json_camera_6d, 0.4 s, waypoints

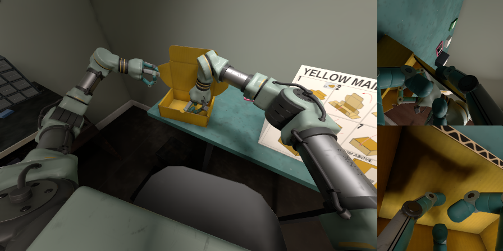R 32 -71 625, -16 58 80, -92 -38 9, 9, tips 0 0 146, 16 9 108, -17 9 108. L -131 -245 615, 89 6 45, -2 -99 17, 10, tips 0 1 148, 16 -10 108, -16 -10 108. Base. Head 17 49. Camera 441, 0 -66 -75
{"right": {"position": [0.032, -0.071, 0.625], "rotation": [-0.361, 0.721, -0.592, -0.919, -0.384, 0.092], "gripper": 0.009, "thumb": [0.000, 0.000, 0.146], "index": [0.016, 0.009, 0.108], "middle": [-0.017, 0.009, 0.108]}, "left": {"position": [-0.131, -0.245, 0.615], "rotation": [-0.453, 0.156, 0.878, -0.016, -0.986, 0.167], "gripper": 0.010, "thumb": [0.000, 0.001, 0.148], "index": [0.016, -0.010, 0.108], "middle": [-0.016, -0.010, 0.108]}, "base": [0.000, 0.000, 0.000], "head": [0.300, 0.851]}

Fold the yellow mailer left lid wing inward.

{"right": {"position": [0.034, -0.064, 0.633], "rotation": [-0.360, 0.719, -0.594, -0.920, -0.378, 0.101], "gripper": 0.023, "thumb": [0.000, -0.021, 0.154], "index": [0.016, 0.009, 0.108], "middle": [-0.016, 0.010, 0.108]}, "left": {"position": [-0.103, -0.207, 0.581], "rotation": [-0.423, 0.193, 0.885, 0.011, -0.976, 0.218], "gripper": 0.009, "thumb": [0.000, -0.001, 0.145], "index": [0.016, -0.010, 0.108], "middle": [-0.016, -0.009, 0.109]}, "base": [0.000, 0.000, 0.000], "head": [0.300, 0.851]}
